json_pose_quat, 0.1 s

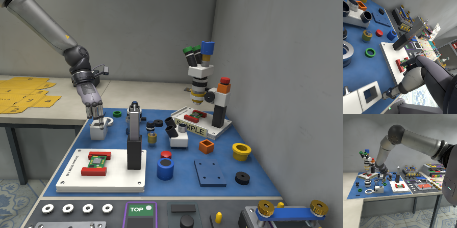R 422 -417 94, 5 -3 -100, -69 -72 -1, 57, tips 13 -9 103, 12 85 105, 5 37 62, -8 34 55. Base. Camera -130 -769 413, 89 19 -42, 24 -97 7
{"arm": {"position": [0.422, -0.417, 0.094], "rotation": [0.003, 0.927, -0.373, 0.028], "gripper": 0.057, "thumb": [0.013, -0.009, 0.103], "index": [0.012, 0.085, 0.105], "middle": [0.005, 0.037, 0.062], "ring": [-0.008, 0.034, 0.055]}, "base": [0.000, 0.000, 0.000]}

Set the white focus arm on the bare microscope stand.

{"arm": {"position": [0.460, -0.394, 0.094], "rotation": [0.001, 0.851, -0.525, 0.006], "index": [0.012, 0.088, 0.104]}}
